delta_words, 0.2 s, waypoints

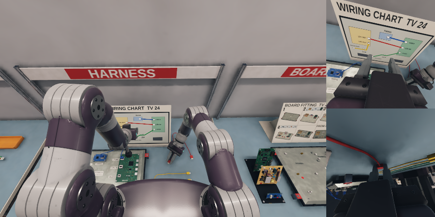R 43 880 310, -40 72 -56, 81 0 -58, 17. L -176 642 393, -1 74 67, 100 0 2, 50. Base. Camera 899, 0 76 65, 100 0 0

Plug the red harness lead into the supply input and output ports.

R up 3 close 17 L right 1 cw 1 B500500500
